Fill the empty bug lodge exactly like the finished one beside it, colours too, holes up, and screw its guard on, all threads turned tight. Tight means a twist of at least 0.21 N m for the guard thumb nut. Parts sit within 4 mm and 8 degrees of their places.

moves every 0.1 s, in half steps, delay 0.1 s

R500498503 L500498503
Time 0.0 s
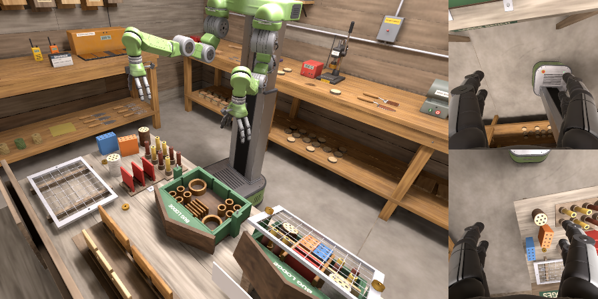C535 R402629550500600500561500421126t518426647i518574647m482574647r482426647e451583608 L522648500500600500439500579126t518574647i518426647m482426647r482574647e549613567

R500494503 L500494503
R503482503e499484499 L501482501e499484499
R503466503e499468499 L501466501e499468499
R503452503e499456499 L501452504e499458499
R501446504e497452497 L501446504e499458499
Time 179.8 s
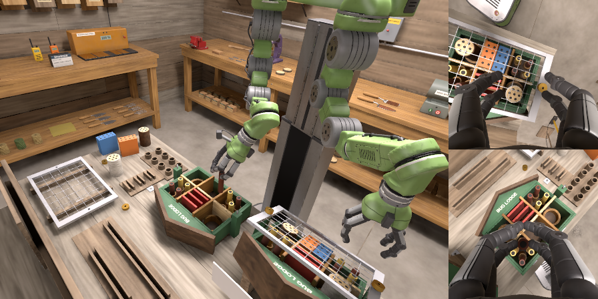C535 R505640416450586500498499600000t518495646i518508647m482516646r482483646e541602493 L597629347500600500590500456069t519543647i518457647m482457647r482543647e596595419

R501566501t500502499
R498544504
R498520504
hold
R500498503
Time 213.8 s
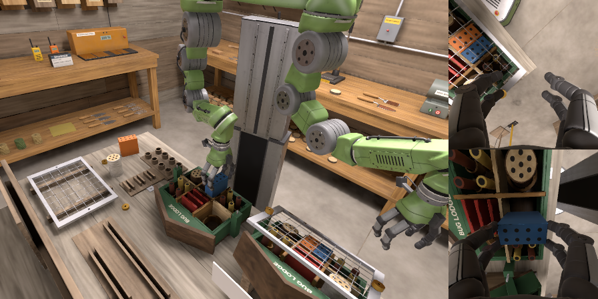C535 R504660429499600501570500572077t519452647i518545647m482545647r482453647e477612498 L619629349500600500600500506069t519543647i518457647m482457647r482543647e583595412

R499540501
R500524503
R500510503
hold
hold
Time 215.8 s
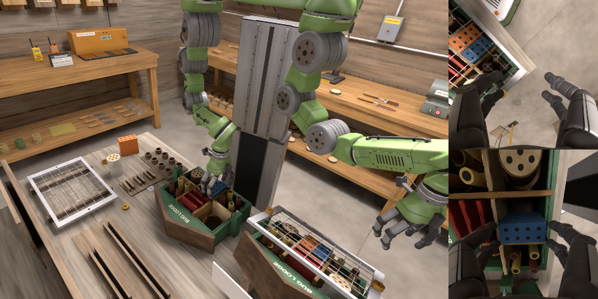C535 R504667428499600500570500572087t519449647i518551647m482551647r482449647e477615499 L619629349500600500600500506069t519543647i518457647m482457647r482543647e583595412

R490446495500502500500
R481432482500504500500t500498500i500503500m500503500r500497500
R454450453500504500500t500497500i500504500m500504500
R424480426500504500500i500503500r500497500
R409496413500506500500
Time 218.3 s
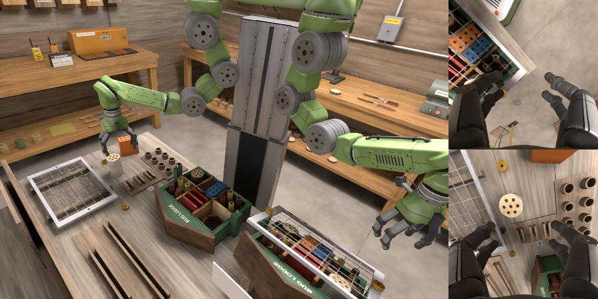C535 R401654470500600499583500555093t519446647i518554647m482554647r482446647e475606483 L619629349500600500600500506069t519543647i518457647m482457647r482543647e583595412

R475500629501506501500
R475502629503506500500
R475506624
R479524604503504500500
R484544577
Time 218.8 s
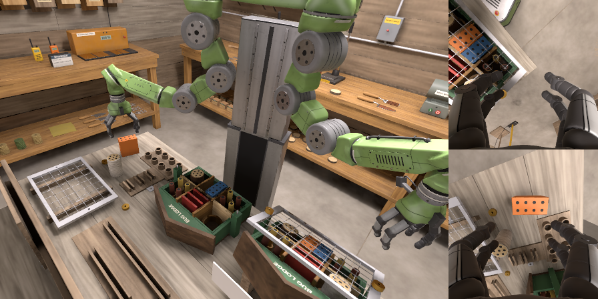C535 R394655502500600499586500551093t519446647i518554647m482554647r482446647e469604487 L619629350500600500600500506069t519543647i518457647m482457647r482543647e583595412

R491548544
R497536517e500506503
R500520503
hold
hold
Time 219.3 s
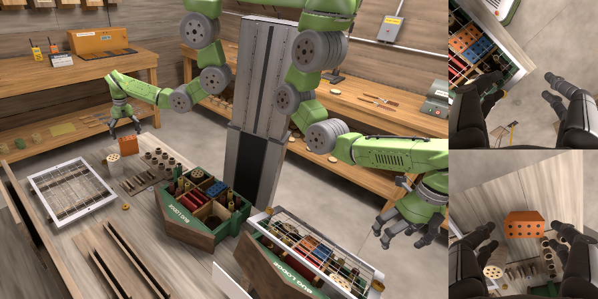C535 R393664510501600499586500550093t519446647i518554647m482554647r482446647e466606489 L619629350500600500600500506069t519543647i518457647m482457647r482543647e583594412

hold
hold
R503514500
R507526499501500501500
R506532500
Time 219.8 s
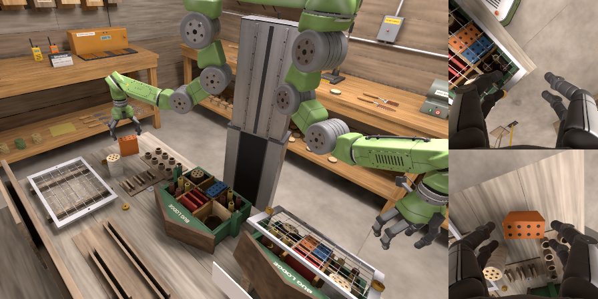C535 R393666510500600500586500550093t519446647i518554647m482554647r482446647e466607489 L619629350500600500600500506069t519543647i518457647m482457647r482543647e583594412

R503530500
R501518501
hold
hold
Rt500505500i500498500m500497500r500502500
Rt500507500i500492500m500492500r500508500
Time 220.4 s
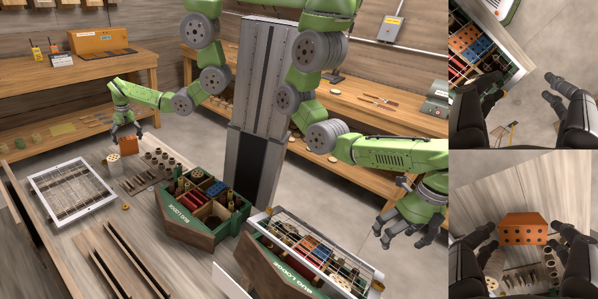C535 R394671510500600500586500550093t519446647i518554647m482554647r482446647e468609489 L619629350500600500600500506069t519543647i518457647m482457647r482543647e583594412

Ri500489500m500489500r500511500
Rt500508500i500495500m500495500r500505500
Rt500497500i500499500m500499500r500501500
Rt500504500i500488500m500487500r500513500
Rt500513499i500474497m500474497r500525497
Rt500521498i500467494m500466494r500534494
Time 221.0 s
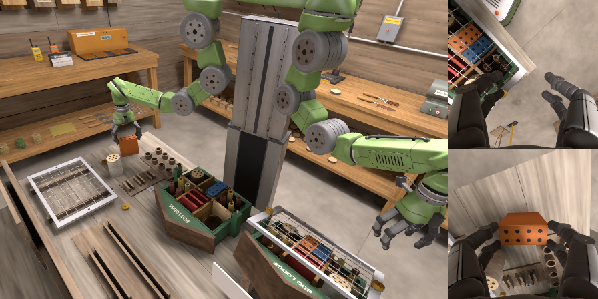C535 R394671510500600500586500550081t519451647i518547647m482547647r482452647e468609489 L619629350500600500600500506069t519543647i518457647m482457647r482543647e583594412

Rm500468494
R499500501i500470495m500469495r500534494
hold
hold
R501500501
hold
hold
R501500501
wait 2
R500486500
R500470500
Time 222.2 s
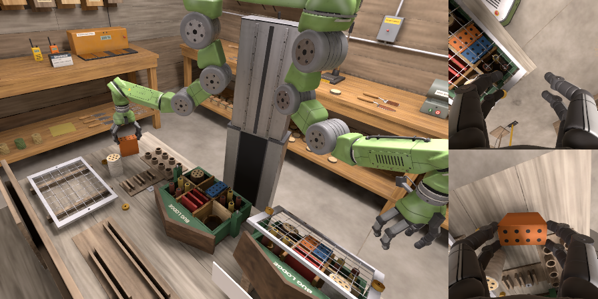C535 R394671510499600500586500550077t519452647i518545646m482545646r482452647e468609489 L619629350500600500600500506069t519543647i518457647m482457647r482543647e583594412

R500444500
R500422500
R500404500499498499500
R500394497499496499500
R499394484499496499500
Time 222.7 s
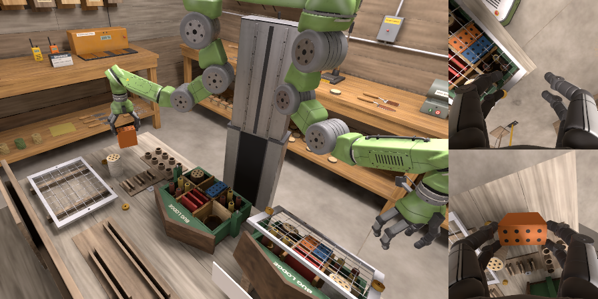C535 R394655509499600500586500551077t519452647i518545647m482545646r482452647e467604489 L619629350500600500600500506069t519543647i518457647m482457647r482543647e583594412

R499404463499496499500
R497436432500496500500
R498472404500494500500
R506492391499494499500
R514498389499496499500
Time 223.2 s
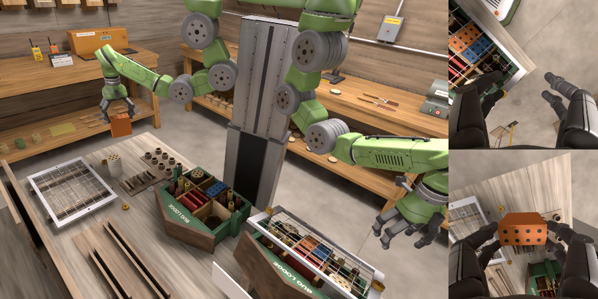C535 R393636496499600501584500555077t519452647i518545647m482545646r482452647e467595486 L619629350500600500600500506069t519543647i518457647m482457647r482543647e583595412

R523500392499496499500
R528498392497496500500
R531498392497496500500
R532500394497496500500e512498486
R535500397497496500500e509496486
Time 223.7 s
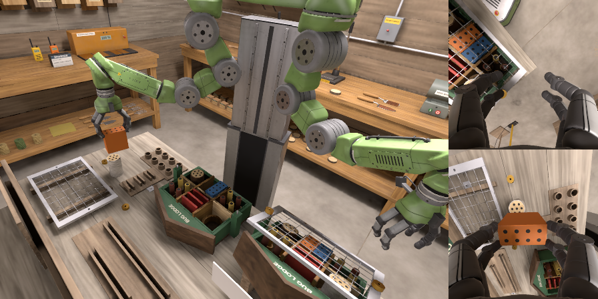C535 R399636466500600501582500558077t519452647i518545647m482545646r482452647e470597482 L619629349500600500600500506069t519543647i518457647m482457647r482543647e583594412

R541498397499494499500e506500486
R549498400e506504486
R556498405497496500500e510498488
R564498410497496500500e513498491
R570498416497494500500e510502490
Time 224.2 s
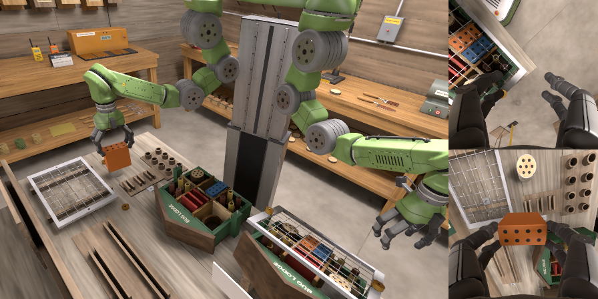C535 R410636439500600501579500561077t519452647i518545647m482545646r482452647e472596478 L619629349500600500600500506069t519543647i518457647m482457647r482543647e583594412

R577500421e510506490
R581498425499496499500e512498492
R586498431499496499500e513496493
R592498437499494499500e513502493
R597500449e514506498
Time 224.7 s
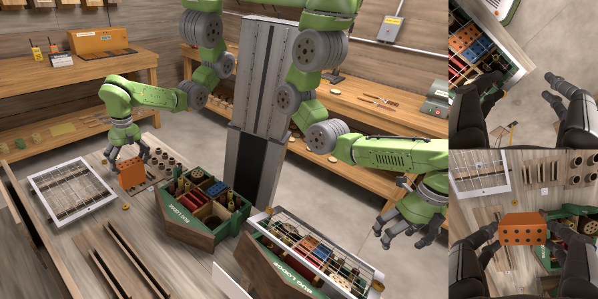C535 R431636417499600501577500564077t519452647i518545647m482545646r482452647e476596476 L619629349500600500600500506069t519543647i518457647m482457647r482543647e583594412

R601498461497496497500e517502506
R607498483497496497500e522498521
R610498504499494499500e521502535
R608500528e521506549
R601500548499496499500e516504561
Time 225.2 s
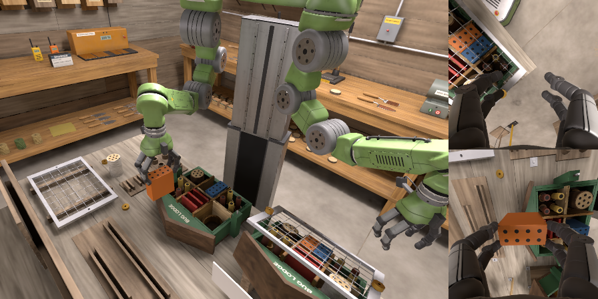C535 R459636409499600500574501568077t519452647i518545647m482545646r482452647e481597479 L619629349500600500600500506069t519543647i518457647m482457647r482543647e583594412

R594500563500494497500
R588500571
R583500575500496497500
R581502575500496497500
R572518569501496499500
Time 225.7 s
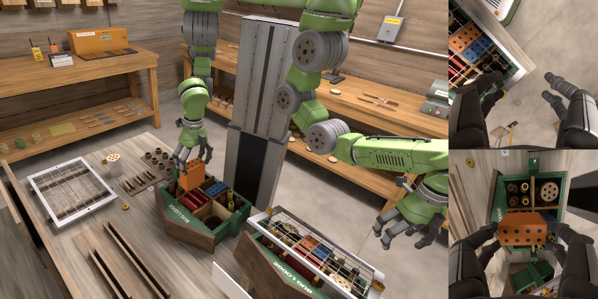C535 R484636424499600499571501571077t519452647i518545647m482545646r482452647e482598498 L619629349500600500600500506069t519543647i518457647m482457647r482543647e583594412

R559534557501496499500
R534540534
R512534513
R503520503
hold
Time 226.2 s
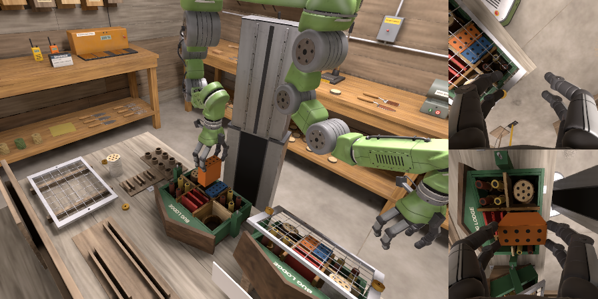C535 R496643436499600499569501572077t519452647i518545647m482545646r482452647e476604506 L619629350500600500600500506069t519543647i518457647m482457647r482543647e583594412

hold
hold
hold
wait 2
R497498503
hold
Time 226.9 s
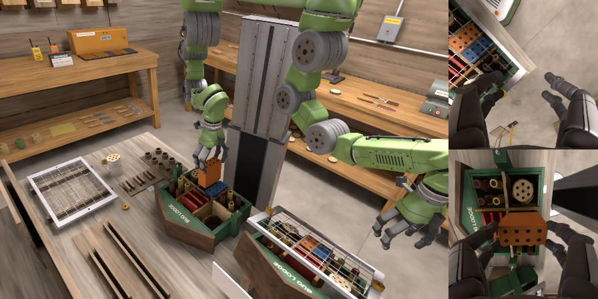C535 R497644435500600500569501572077t519452647i518545647m482545646r482452647e476604506 L619629349500600500600500506069t519543647i518457647m482457647r482543647e583594412

hold
hold
R500502503
R503506503
R503508503503500500500
R501510504
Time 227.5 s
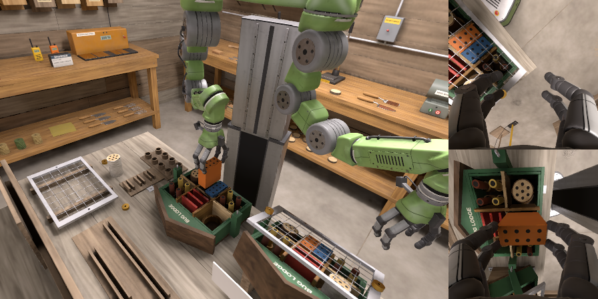C535 R497645436500600500569500572077t519452647i518545647m482545646r482452647e476604507 L619629349500600500600500506069t519543647i518457647m482457647r482543647e583594412

R500510503
R499510501
R499510501
R500510503
R500510503
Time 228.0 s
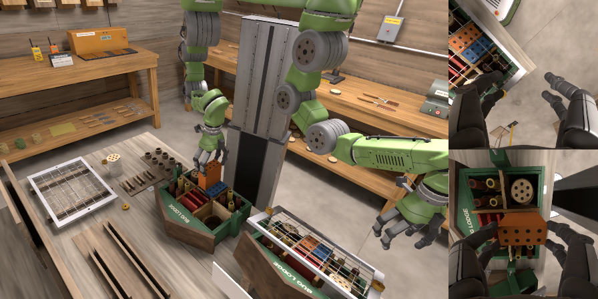C535 R497648436500600501569500572077t519452647i518545647m482545646r482452647e476606506 L619629349500600500600500506069t519543647i518457647m482457647r482543647e583594412

R499508501
R499504501
hold
hold
R500510503
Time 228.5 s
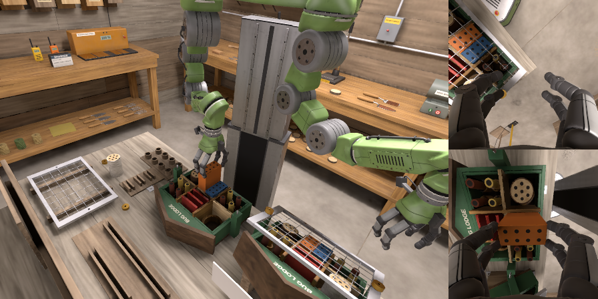C535 R497650436500600501569500572077t519452647i518545647m482545646r482452647e476607507 L619629349500600500600500506069t519543647i518457647m482457647r482543647e583594412

R501524501
R500542500499500501500
R499554501
R500558503
R500554503
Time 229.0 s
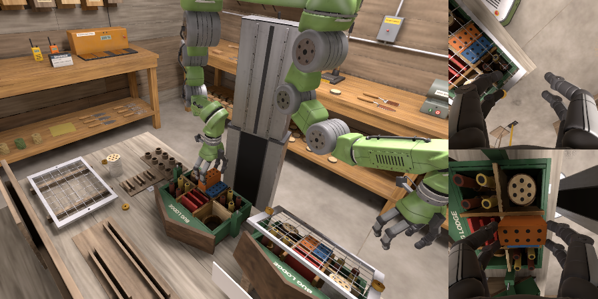C535 R497660436499600501569500572077t519452647i518545647m482545646r482452647e475610508 L619629349500600500600500506069t519543647i518457647m482457647r482543647e583594412

R500540503
R499524501
R500510503
hold
R500500503
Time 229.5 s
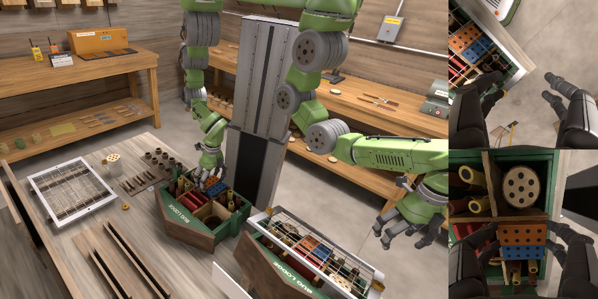C535 R497667436499600500569501572077t519452647i518545647m482545646r482452646e475613509 L619629349500600500600500506069t519543647i518457647m482457647r482543647e583594412

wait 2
Rt500515499i500477497m500477497r500526497
Rt500505500i500492500m500492500r500509500
Rt500499500i500501500m500501500r500499500
Rt500499500i500501500m500501500r500499500
Rt500498500i500501500m500501500r500499500
Rt500498500i500502500m500502500r500498500
Rt500497500i500503500m500503500r500497500
Rt500499500i500502500m500502500r500498500
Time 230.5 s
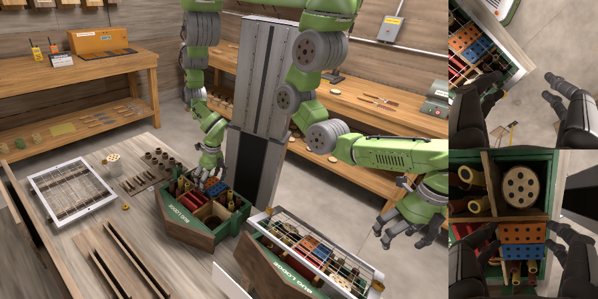C535 R497667436499600500569500572085t519448647i518549647m482549647r482449647e475613509 L619629349500600500600500506069t519543647i518457647m482457647r482543647e583594412

Ri500503500m500503500r500500501
Ri500502500m500502500r500501500
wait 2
R499498501
R499486501t500501500
R497470500
R490446493499498501500
R477432481500496500500t500503500i500497500m500497500r500503500
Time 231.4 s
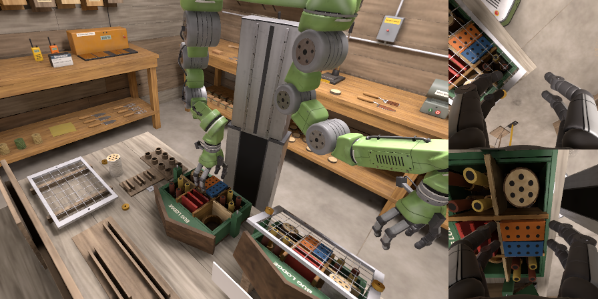C535 R497664436499600500569500572086t519449647i518551647m482551647r482449647e475612508 L619629349500600500600500506069t519543647i518457647m482457647r482543647e583594412

R447452454500492500500t500508500i500492500m500492500r500508500
R418482429500490500500t500511500i500488500m500488500r500512500
R403498416500492500500t500509500i500490500m500490500r500505500
R399500414500492500500t500506500i500495500m500495500r500505500
R396500417499490501500t500498500i500493500m500493500r500508500
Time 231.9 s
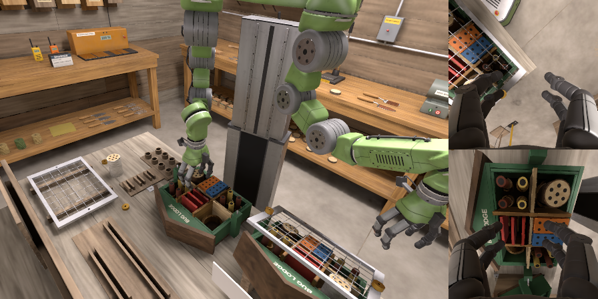C535 R481655422500600500564500577066t519459647i518541647m482541647r482458647e483610496 L619629350500600500600500506069t519543647i518457647m482457647r482543647e583594412

R393500425499490501500t500506499i500485498m500484498r500517498
R385500443497492503500t500502500i500498500m500498500r500502500
R378498468497492503500t500501500i500504500m500504500r500496500
R377498505500490503500m500508501
R381498539500490503500
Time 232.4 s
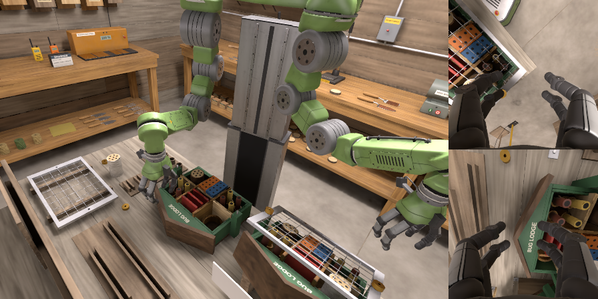C535 R452655405501600500558500581055t519463647i518534646m482534646r482466646e479609475 L619629349500600500600500506069t519543647i518457647m482457647r482543647e583594412

R393500569499490501500
R404502591499492501500
R415502603500492503500
R422500607500490503500
R425500607501490501500
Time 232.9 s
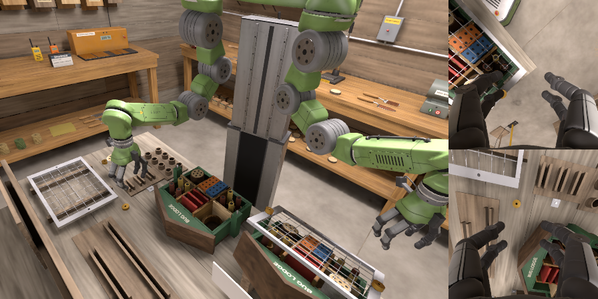C535 R425655423500600499551500586059t519462647i518537646m482538647r482463646e476607478 L619629350500600500600500506069t519543647i518457647m482457647r482543647e583594412

R424502609501492501500
R422502607501492501500
R424502609501490501500
R424502609501490501500
R425506605501492501500
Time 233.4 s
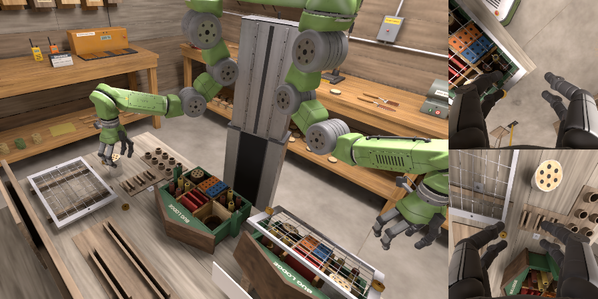C535 R404655451501600499543501590060t519462647i518537646m482538647r482462646e474605481 L619629349500600500600500506069t519543647i518457647m482457647r482543647e583594412

R437528588503494500500
R455548566503494500500
R475550537
R491538514
R500520503
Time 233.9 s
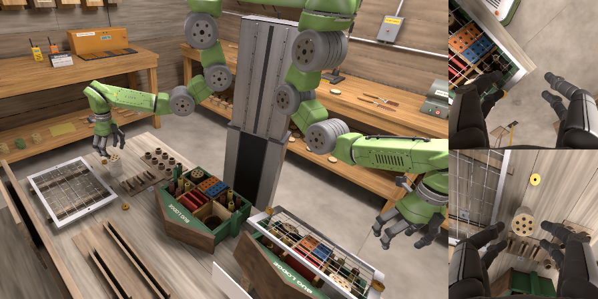C535 R390662470502600499538500592060t519462647i518537646m482538647r482462646e465606482 L618629350500600500600500506069t519543647i518457647m482457647r482543647e583594412

hold
R501500501500500503500
hold
hold
R501514501
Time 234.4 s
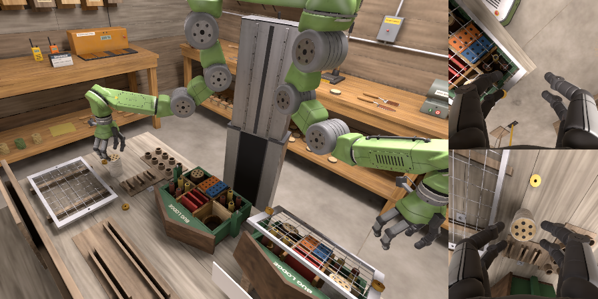C535 R390665471500600500538500592060t519462647i518537646m482538647r482462646e466607482 L619629349500600500600500506069t519543647i518457647m482457647r482543647e583594412

R504528502
R504534502
R504530502
R501518501
hold
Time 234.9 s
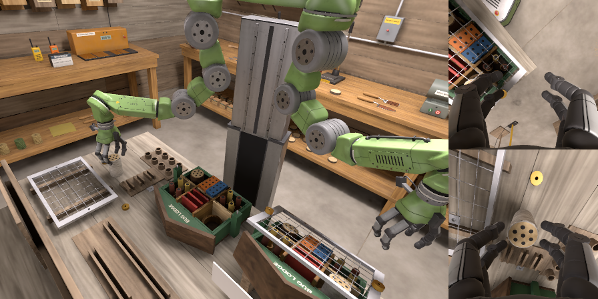C535 R391671471500600500538500592060t519462647i518537646m482538647r482462646e467609482 L619629349500600500600500506069t519543647i518457647m482457647r482543647e583594412

hold
R501500501t500503500i500497500m500497500r500503500
Rt500508500i500492500m500491500r500508500
Rt500509500m500492500
Rt500505499i500492499m500492498r500508499
Rt500501500i500499500m500498500r500501500
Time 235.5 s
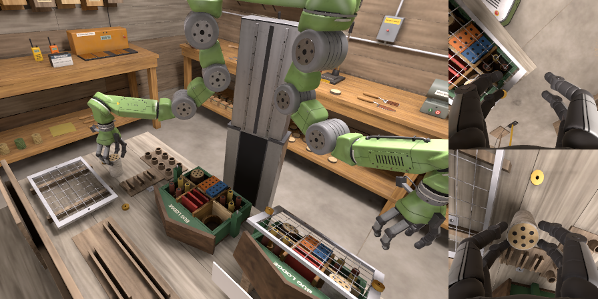C535 R391672470500600500538500592047t519469647i518532646m482531647r482468646e467609482 L619629349500600500600500506069t519543647i518457647m482457647r482543647e583594412

Rm500496500r500504500
Rt500507499i500492499m500492499r500508499
Rt500514496i500481495m500481494r500519495
Rt500519494i500473491m500474490r500526491
Rm500475491
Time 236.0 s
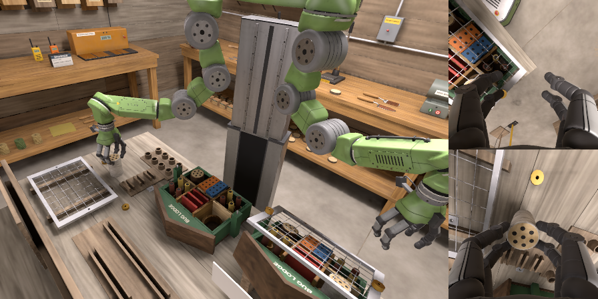C535 R391672470500600500538500592041t519472646i518528646m482527646r482473646e467609482 L619629349500600500600500506069t519543647i518457647m482457647r482543647e583594412

Rt499517495
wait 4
R501498501
hold
hold
R501484501501500501500
R501466501
R500444503
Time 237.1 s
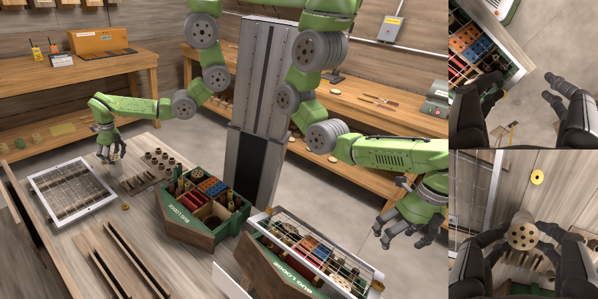C535 R391671470500600500538500592039t519473646i518527646m482526646r482473646e467609482 L619629349500600500600500506069t519543647i518457647m482457647r482543647e583594412

R503424503500502500500
R501404501500504500500
R503394500499506499500
R509394486499508499500
R520402468500508500500
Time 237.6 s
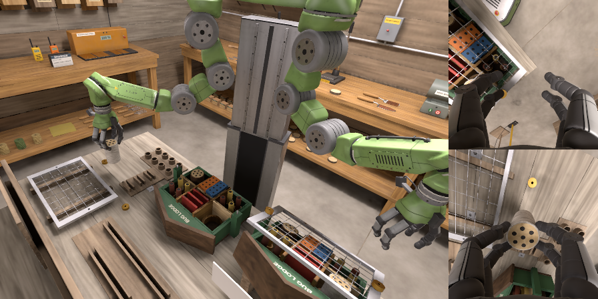C535 R391650470499600500541500591039t519473646i518527646m482526646r482473646e466602482 L619629349500600500600500506069t519543647i518457647m482457647r482543647e583594412

R536436439501506499500
R548468417500506497500
R557488406499508499500
R559496405499508499500e522498491
R559500405499508499500e515496489
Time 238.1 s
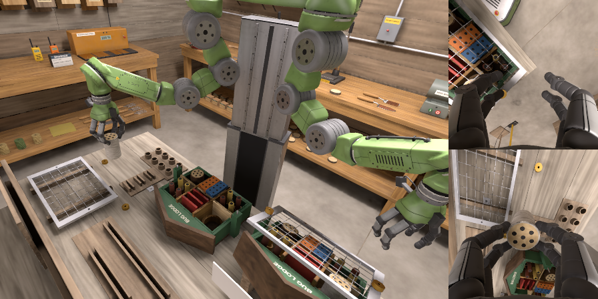C535 R401636453499600501547500588039t519473646i518527646m482526646r482473646e470597480 L619629349500600500600500506069t519543647i518457647m482457647r482543647e583594412

R557500406499508499500e509502486
R559500407499508499500e505502485
R562498408499506499500e503498483
R568500412499506499500e506498483
R575500419499508499500e509496486
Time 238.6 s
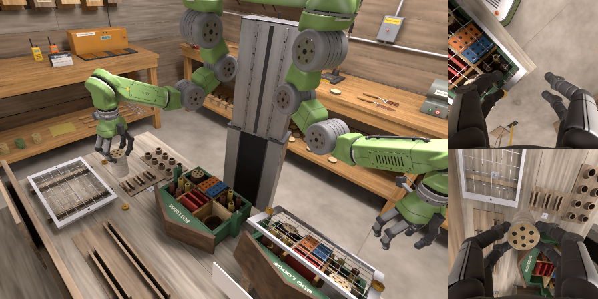C535 R416636428499600501553500585039t519473646i518527646m482526646r482473646e472596476 L619629349500600500600500506069t519543647i518457647m482457647r482543647e583594412

R583498428497508500500e513500488
R590498436497508500500e513504488
R597500446499508499500e516502494
R599498454499506499500e516498496
R605498463499506499500e517502501
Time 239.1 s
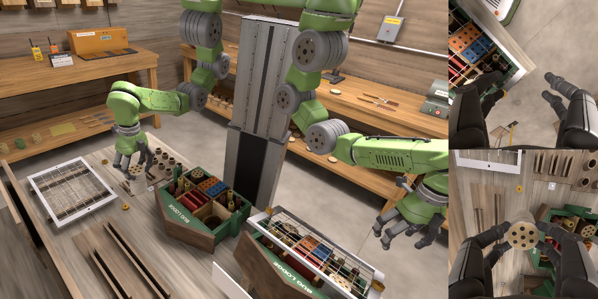C535 R439636408499600501559500581039t519473646i518527646m482526646r482473646e476596472 L619629349500600500600500506069t519543647i518457647m482457647r482543647e583594412

R609498473499508499500e518506502
R611500484499508499500e519500509
R611500490499508496500e517500509
R612498494499506496500e515502505
R611498496499506499500e514500501
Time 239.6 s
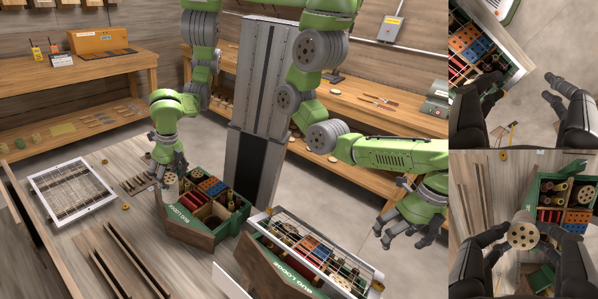C535 R468636401499600501564500577039t519473646i518527646m482526646r482473646e481596474 L619629349500600500600500506069t519543647i518457647m482457647r482543647e583594412

R612500494499508499500m501477492e514500495
R608506496500508497500e515500489
R591530498500506497500e513512491
R567556498e509530495 Le500498500
R537578501
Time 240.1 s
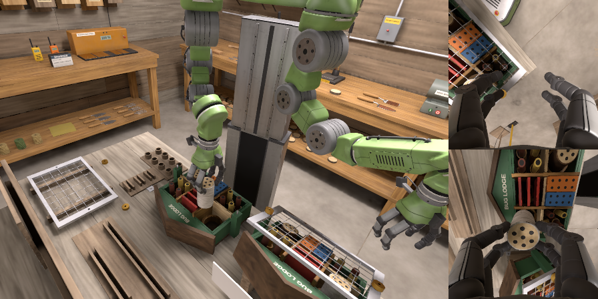C535 R496639399499600501569500573039t519473646i518527646m482526646r482474646e484597472 L619629349500600500600500506069t519543647i518457647m482457647r482543647e583594412

R510582502
R500566503
R497544503
R499520501
R499506501
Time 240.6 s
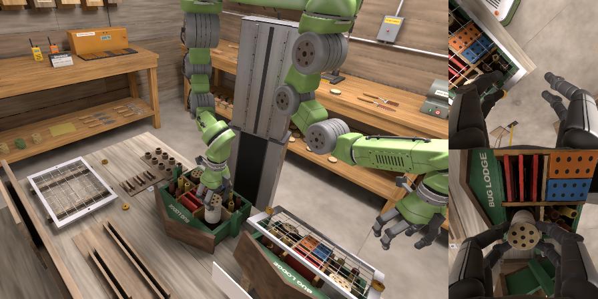C535 R501656399499600501569500573039t519473646i518527646m482526646r482474646e485606473 L619629349500600500600500506069t519543647i518457647m482457647r482543647e583594412

hold
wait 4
R498498504
hold
hold
hold
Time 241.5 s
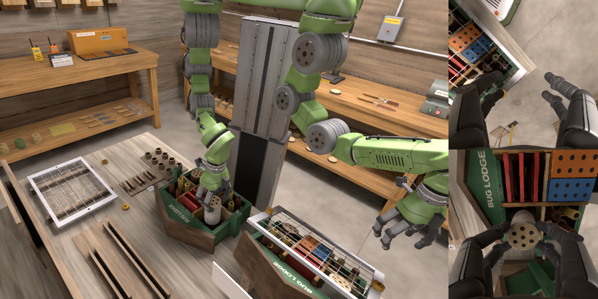C535 R501657399500600500569500573039t519473646i518527646m482526646r482474646e485607474 L619629349500600500600500506069t519543647i518457647m482457647r482543647e583594412

R497510503499504501500
R498522504499508501500
R500526503
R500524503499504501500
R499528501
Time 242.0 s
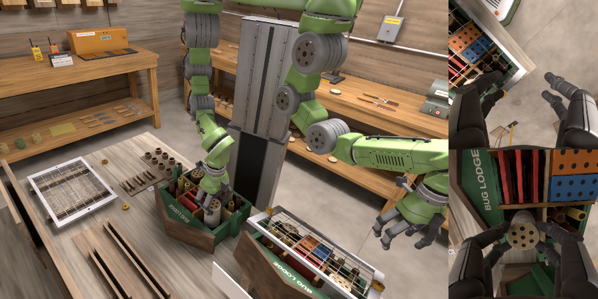C535 R501662399499600500571501570039t519473646i518527646m482526646r482474646e485608474 L619629349500600500600500506069t519543647i518457647m482457647r482543647e583594412

R500532503
R500530503
R500524503
R499512501499500499500i501475491m501477493r501525491
hold
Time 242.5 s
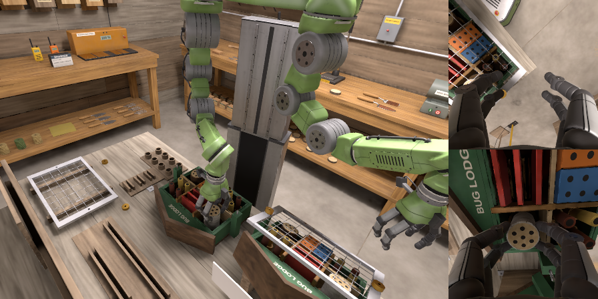C535 R501670399498600500572501569039t519473646i518527646m482526646r482474646e485611475 L619629349500600500600500506069t519543647i518457647m482457647r482543647e583594412

hold
hold
R498500504t499512497i501481494m501482495r501519494
Rt500504499i500493499m500494499r500507499
Rt500499500i500501500m500501500r500499500
Rt500499500i500501500m500501500r500499500
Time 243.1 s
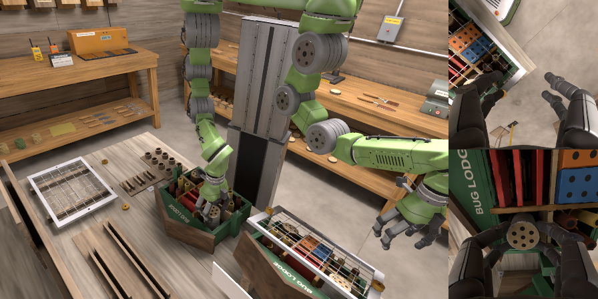C535 R501670399499600499572501569040t519472646i518528646m482526646r482473646e485611475 L619629349500600500600500506069t519543647i518457647m482457647r482543647e583594412

Rt500499500i500502500m500501500r500499500
Rt500498500i500502500m500502500r500498500
Rt500496500i500503500m500503500r500497500
Rm500504500r500496500
Rt500499500
